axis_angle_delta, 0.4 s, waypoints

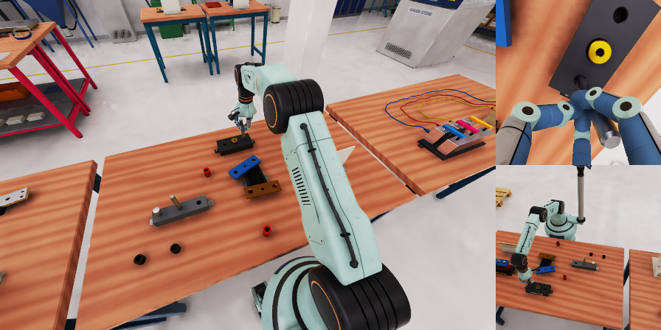R 662 -33 107, 2 2 -100, 100 0 2, 0, tips 0 -2 140, 9 -6 141, -3 7 143. Base. Head -20 52. Camera 39 183 658, 58 -21 -78, -35 -94 0

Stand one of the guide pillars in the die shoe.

position: 0.2 0.3 -0.2; rotation: 0.90 0.34 0.27 0.2; gripper: 0.9; thumb: 0.0 -1.0 0.4; index: 0.3 1.3 0.4; middle: -0.7 0.1 0.3
base: 0.0 0.0 0.0
